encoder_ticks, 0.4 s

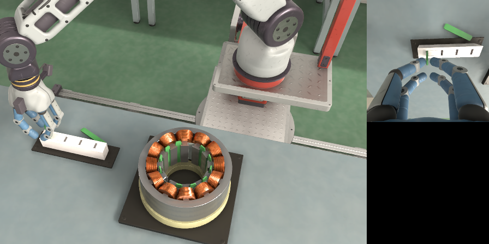R joints 50 38 83 5 55 -142, 722 -491 94, 9 -1 -100, 2 100 0, 7, tips 18 -11 146, 18 12 146, -18 11 146, -18 -10 147. Torso joints 380. Base. Camera 1202 -41 856, -60 -13 -79, -23 97 1
2620,2486,2994,2100,2674,438,7,18,-11,146,18,12,146,-18,11,146,-18,-10,147,380,0,0,2048

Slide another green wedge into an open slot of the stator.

2620,2483,2992,2100,2678,438,0,18,-6,146,18,7,146,-18,5,146,-18,-5,147,380,0,0,2048
